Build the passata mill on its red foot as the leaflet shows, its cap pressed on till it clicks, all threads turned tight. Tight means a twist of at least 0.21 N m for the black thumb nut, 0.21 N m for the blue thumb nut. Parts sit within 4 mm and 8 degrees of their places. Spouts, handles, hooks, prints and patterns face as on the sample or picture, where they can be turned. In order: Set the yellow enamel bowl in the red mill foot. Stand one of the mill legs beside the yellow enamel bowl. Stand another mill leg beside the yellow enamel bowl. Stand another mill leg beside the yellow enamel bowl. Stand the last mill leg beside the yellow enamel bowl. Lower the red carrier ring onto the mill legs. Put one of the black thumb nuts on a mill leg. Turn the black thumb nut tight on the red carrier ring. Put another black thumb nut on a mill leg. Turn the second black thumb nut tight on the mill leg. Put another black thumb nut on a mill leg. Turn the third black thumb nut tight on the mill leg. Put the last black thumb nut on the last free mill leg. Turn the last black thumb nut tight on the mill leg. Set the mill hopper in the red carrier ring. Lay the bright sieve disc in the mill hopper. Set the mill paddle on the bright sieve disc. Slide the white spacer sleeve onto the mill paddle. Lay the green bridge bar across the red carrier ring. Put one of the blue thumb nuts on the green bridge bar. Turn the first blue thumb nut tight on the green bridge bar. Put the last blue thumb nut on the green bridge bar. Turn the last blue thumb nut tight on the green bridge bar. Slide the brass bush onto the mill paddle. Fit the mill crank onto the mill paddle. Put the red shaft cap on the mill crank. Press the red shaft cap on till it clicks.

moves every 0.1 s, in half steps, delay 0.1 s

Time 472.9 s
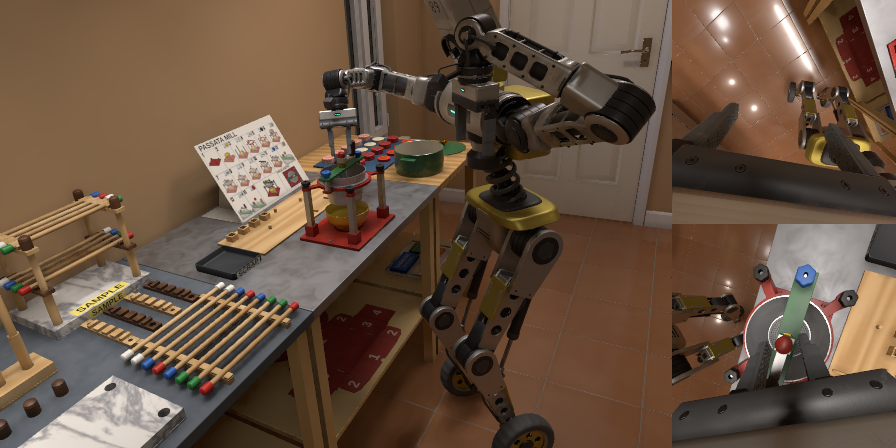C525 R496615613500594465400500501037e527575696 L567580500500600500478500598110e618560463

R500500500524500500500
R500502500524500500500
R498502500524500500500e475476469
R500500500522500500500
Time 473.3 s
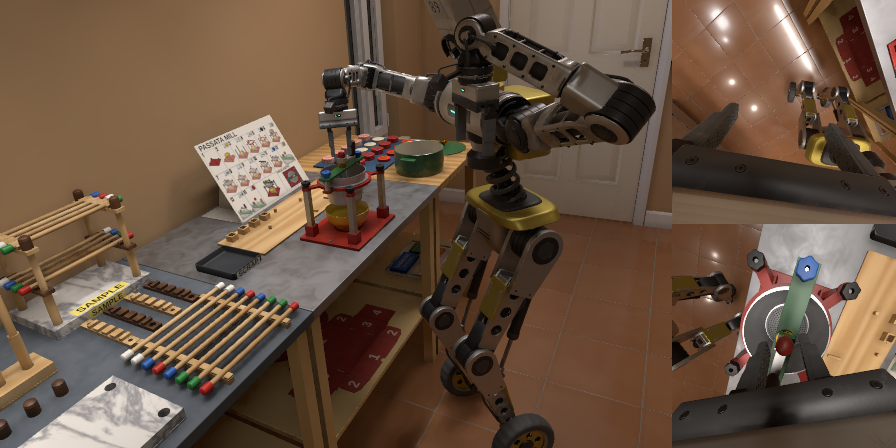C525 R496615613500599483400500500037e521571689 L567580500500600500478500598110e618560463

R500498500520500500500
R500500500516500499500
R500500500510500500500
hold
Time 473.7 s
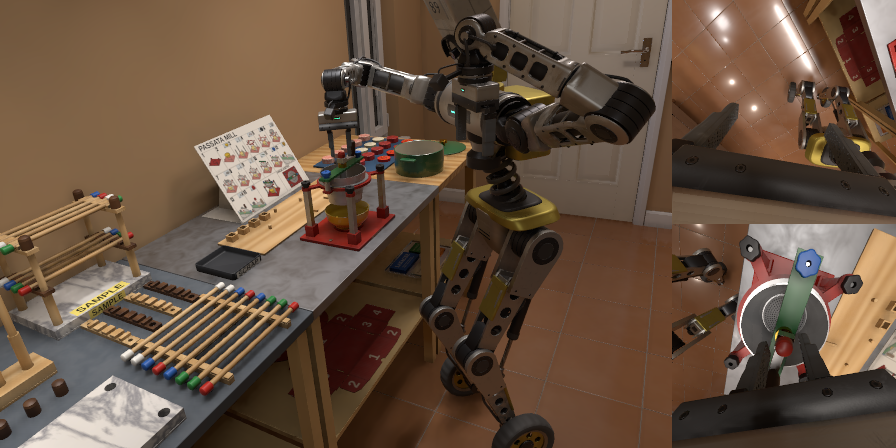C525 R496615613500600499400500500037e516567682 L567580500500600500478500598110e618560463

hold
R500500500500500500463
hold
hold
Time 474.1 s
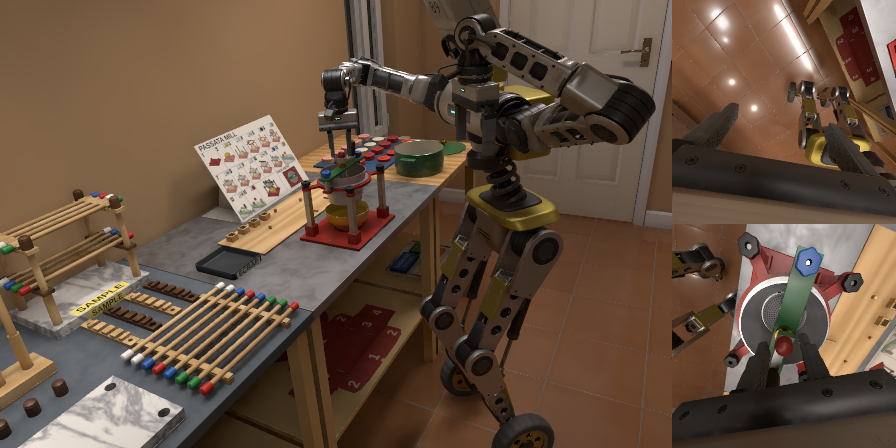C525 R496615613500600500400500500037e516567682 L567580500500600500478500598110e618560463

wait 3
R500506500
R500510500
R500516502
R500520502
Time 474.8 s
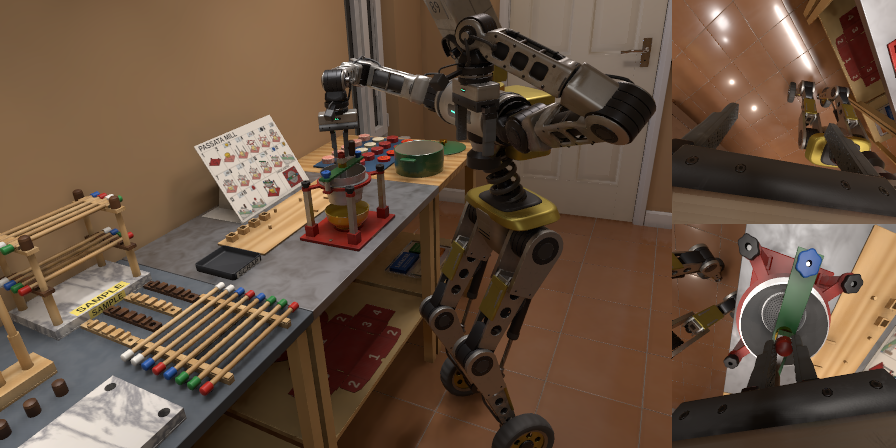C525 R496615612499600500400499500020e516567682 L567580500500600500478500598110e618560463

hold
R500520502500500498500
hold
hold
R502512502
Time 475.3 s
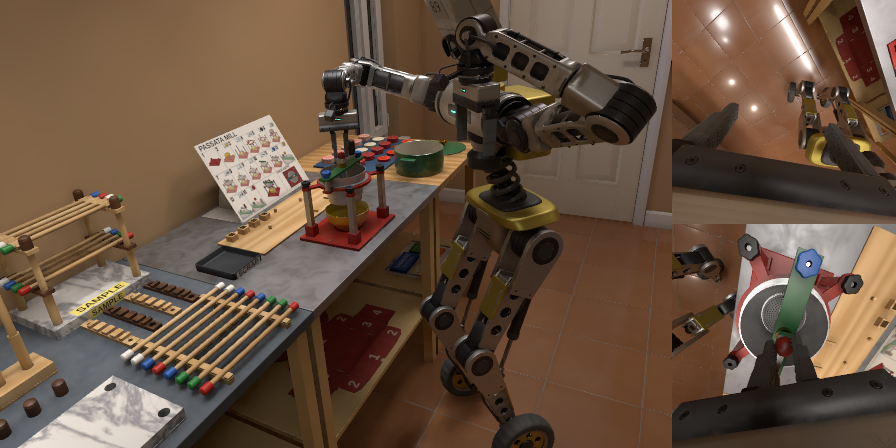C525 R496615612499600500400499500020e516567682 L567581500500600500478500598110e618560463

R502506502
R500500502
R500494502
hold
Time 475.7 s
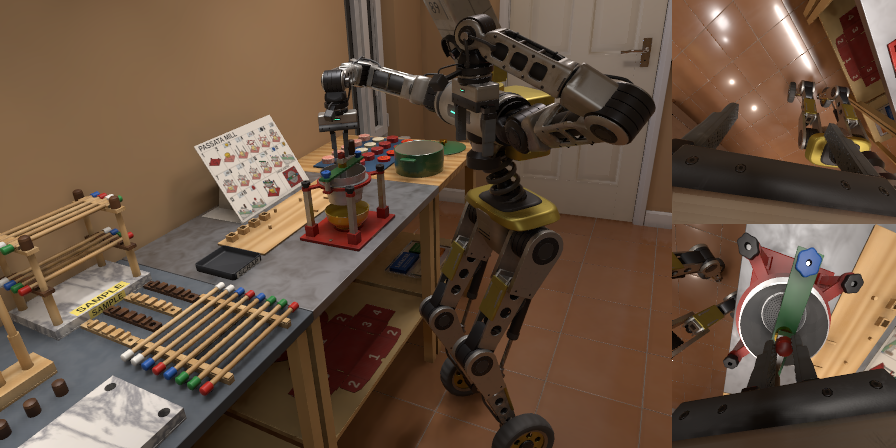C525 R496615613500600500400500500020e516567682 L567581500500600500478500598110e618560463

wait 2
R500500500
R500502500
hold
R500502500
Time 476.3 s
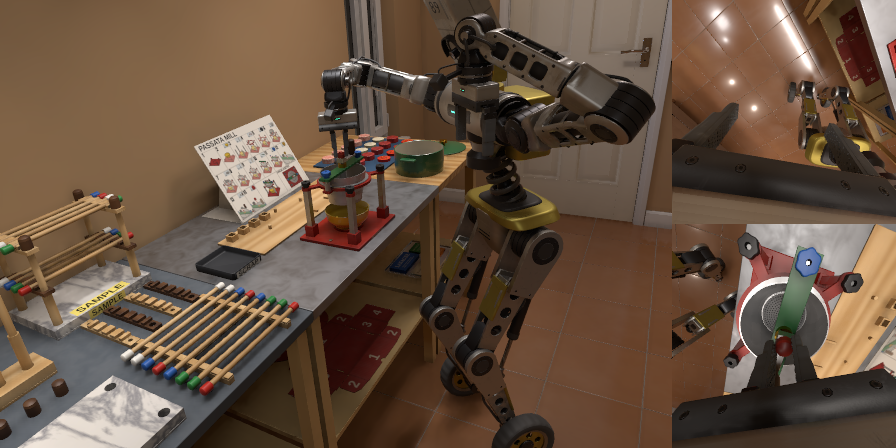C525 R496615613500600500400500500020e516567682 L567580500500600500478500598110e618560463

hold
hold
R500500500500500500511
hold
hold
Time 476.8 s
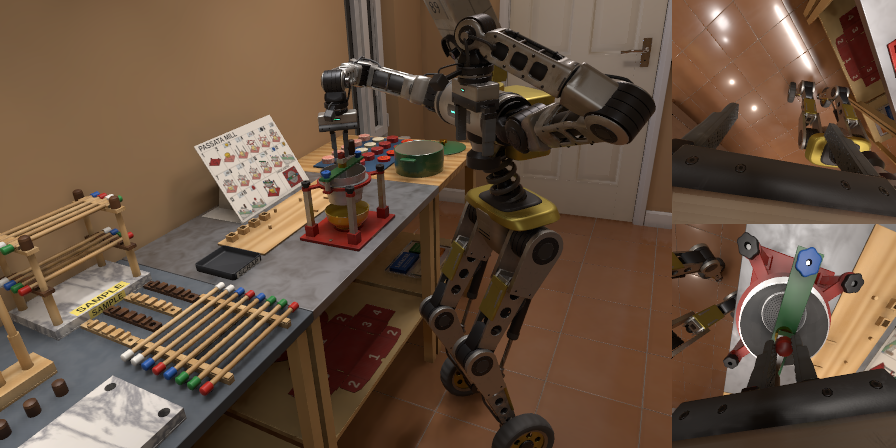C525 R496615613500600500400500500020e516567682 L567580500500600500478500598110e618560463

hold
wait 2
R500488500
R502474500
R504456499
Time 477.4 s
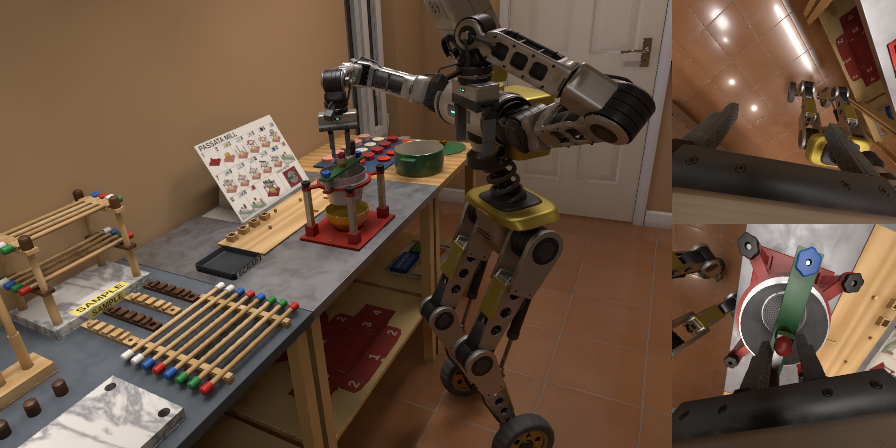C525 R496614613500600500400500500031e516567682 L567580500500600500478500598110e618560463

R511444496500500500511
R533452488
R555466479500500500524e502472488
R572476470e501470484
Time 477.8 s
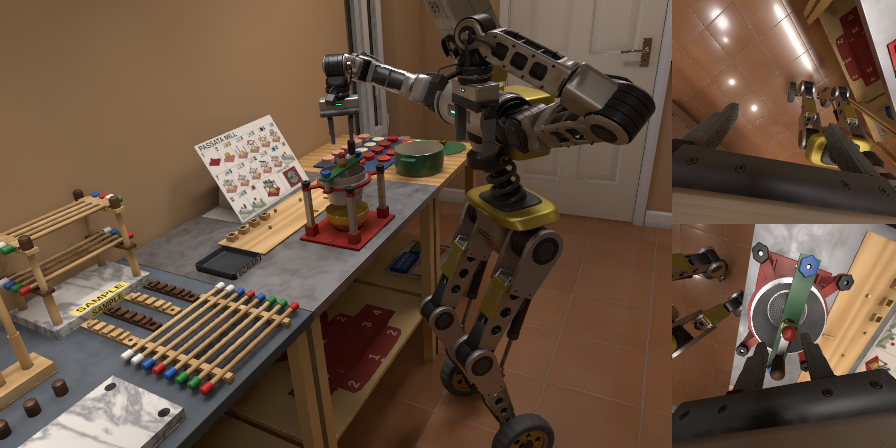C525 R498605612500600500400500501042e516563680 L567580500500600500478500598110e618560463

R583480466500500500511e498470479
R581482468e496470475
R570484474500500498504e496472475
R550490481e497480481
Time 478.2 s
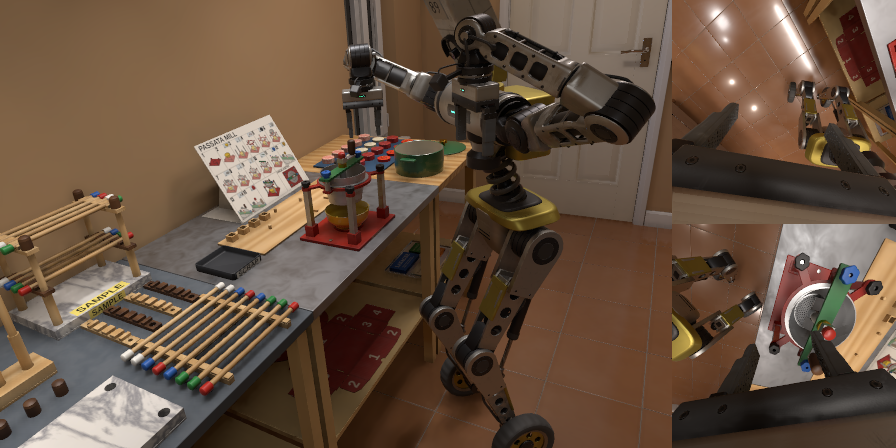C525 R517599605499600500400499500066e516556676 L567580500500600500478500598110e618560463

R531494487
R515498495
hold
hold
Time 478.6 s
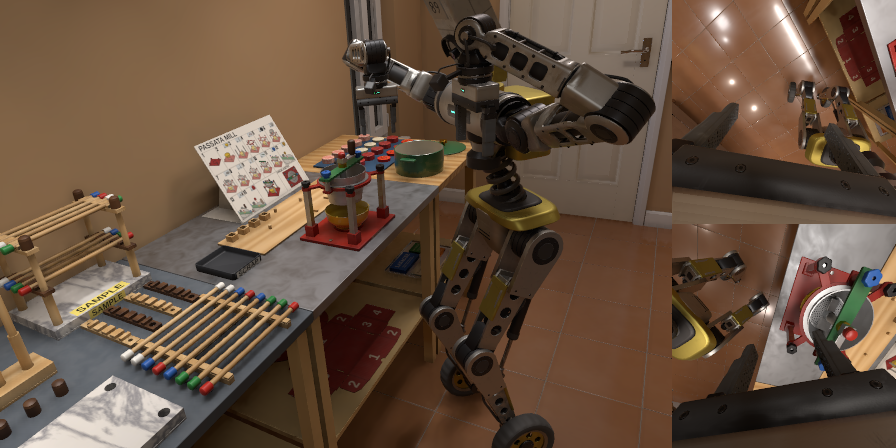C525 R525597602500600500400500500070e516553673 L567580500500600500478500598110e618560463

hold
hold
hold
hold
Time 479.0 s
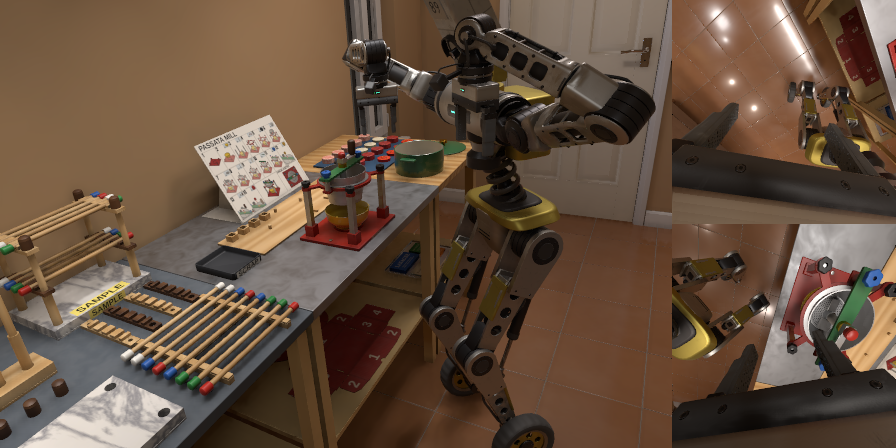C525 R525597602500600500400500500070e516553673 L567580500500600500478500598110e618560463

hold
hold
hold
